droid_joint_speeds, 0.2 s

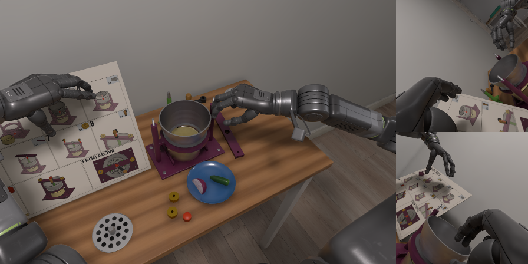R joints 42 38 -47 124 33 -41 23, 469 -4 172, 44 47 -77, 51 58 64, 27, tips 15 26 124, 24 68 125, 6 68 126, -10 40 66, -21 39 59. L joints 61 42 -8 67 98 -95 -67, 563 333 259, 32 -39 -87, -18 87 -45, 96, tips 15 12 123, 21 -106 124, 4 -106 125, -13 -107 122, -28 -104 102. Torso joints 266. Base. Camera 73 301 666, 57 -34 -75, -48 -87 2

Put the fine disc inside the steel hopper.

[0.16, 0.13, 0.05, -0.06, 0.24, -0.17, 0.02, 0.72, 0.000, 0.000, 0.000, 0.000, 0.000, 0.000, 0.000, 0.000, 0.000, 0.000, 0.000, 0.000, 0.000, 0.000, 0.000, 0.00, 0.00, 0.00, -0.01, 0.00, 0.00, 0.00, 0.00, 0.000, 0.000, 0.000, 0.000, 0.000, 0.000, 0.000, 0.000, 0.000, 0.000, 0.000, 0.000, 0.000, 0.000, 0.000, 0.000, 0.000, 0.000, 0.00]
